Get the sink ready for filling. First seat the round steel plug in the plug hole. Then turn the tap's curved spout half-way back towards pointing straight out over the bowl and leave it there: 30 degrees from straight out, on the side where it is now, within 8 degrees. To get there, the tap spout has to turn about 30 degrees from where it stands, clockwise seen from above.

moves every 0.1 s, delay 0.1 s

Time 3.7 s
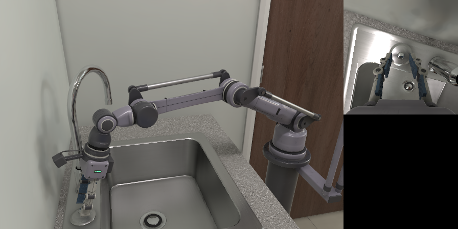C525 R441636401469594484454500589042

R497507499
R499503500
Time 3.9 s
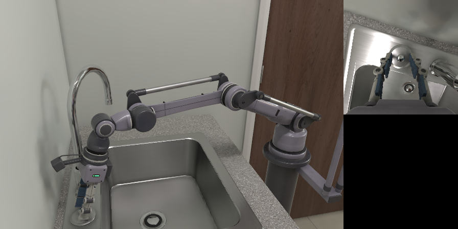C525 R441638401469594484454500589042

hold
R500500500500500500460
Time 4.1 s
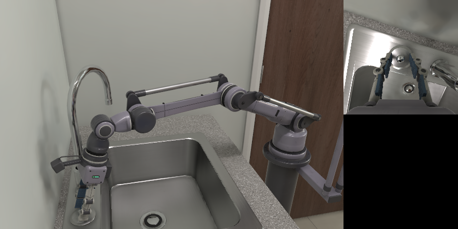C525 R441638401469594484454500589042

R500499500500500500460
R501499500500500500460
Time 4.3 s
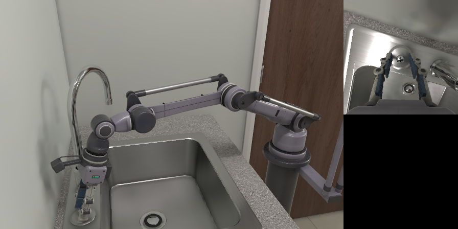C525 R441638401469594484454500589019

R501500500
hold
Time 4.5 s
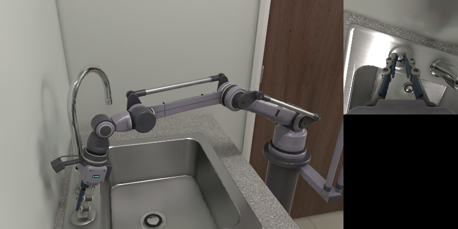C525 R441638401469594484454500589019

hold
R505487504
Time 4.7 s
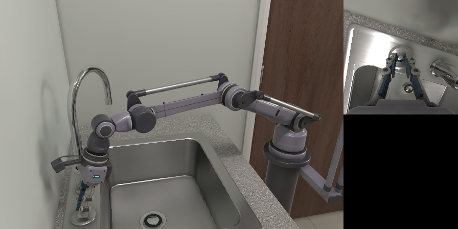C525 R441638401469594484454500589019

R511475510
R522473520
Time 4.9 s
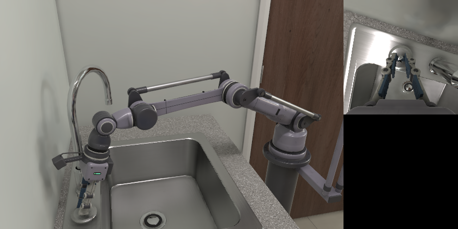C525 R444632403469594484455500589019

R531479527
R537494532
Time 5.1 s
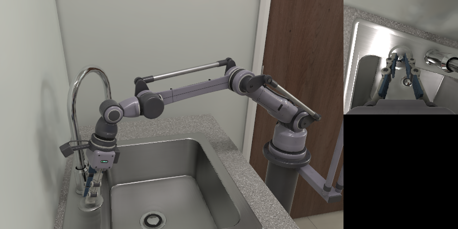C525 R451628410469594484454500589019

R539509533
R538521532
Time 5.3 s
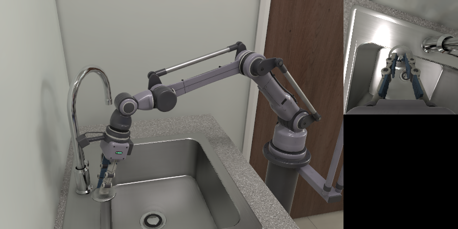C525 R458630415469594484454500589019

R535527530
R532532528
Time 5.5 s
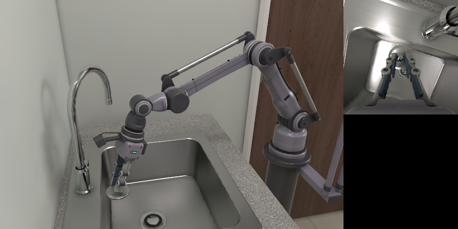C525 R466636422469594484454500589019

R530535527
R529538525
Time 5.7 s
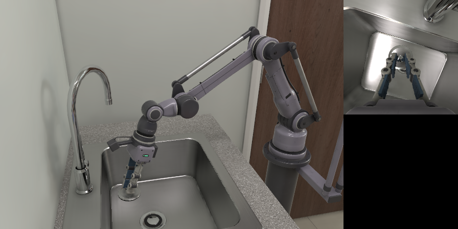C525 R474645429469594484454500589019

R527541523
R524543521
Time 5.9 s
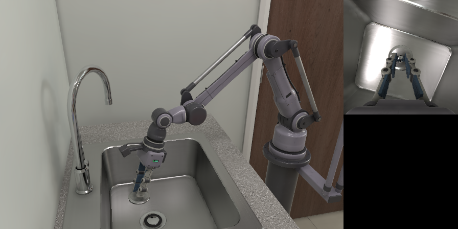C525 R480654434469594484455500589019

R520543518
R513536512
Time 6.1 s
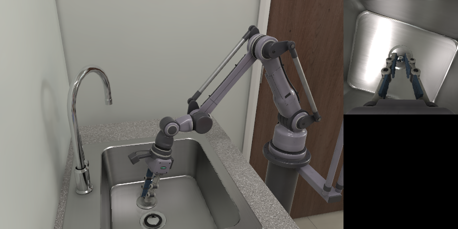C525 R483661437469594484454500589019

R507527506
R503515502
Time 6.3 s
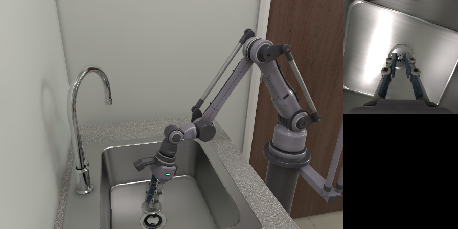C525 R485668438469594484455500589019

hold
hold
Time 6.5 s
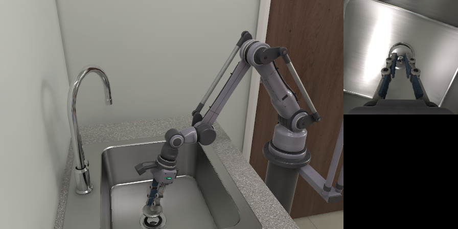C525 R485669438469594484455500589019

hold
hold
R500510502
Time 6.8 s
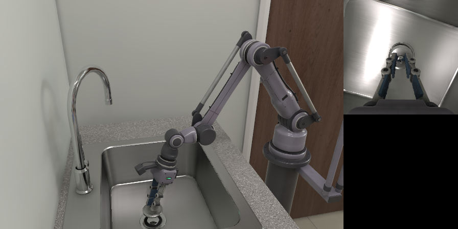C525 R485669438469594484455500589019

R499521503
R499524503
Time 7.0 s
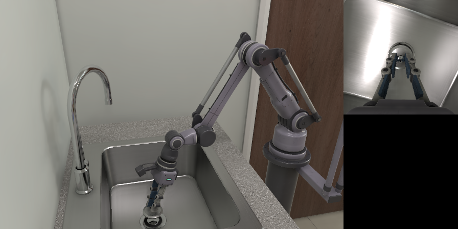C525 R485675439469594484455500589019

R500522502
R500518501
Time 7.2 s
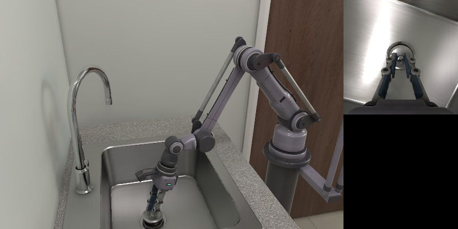C525 R485679439469594484455500589019

R500514500
R500512500
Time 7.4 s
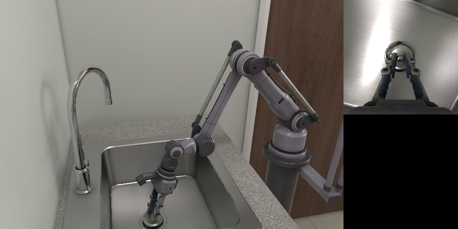C525 R485681439469594484455500589019

R500511500
R500511500
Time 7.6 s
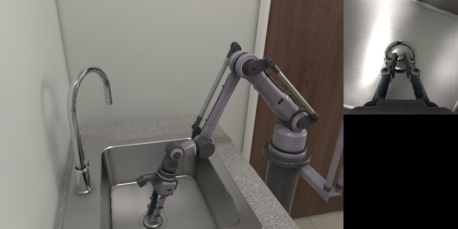C525 R485682439469594484455500589020

hold
hold
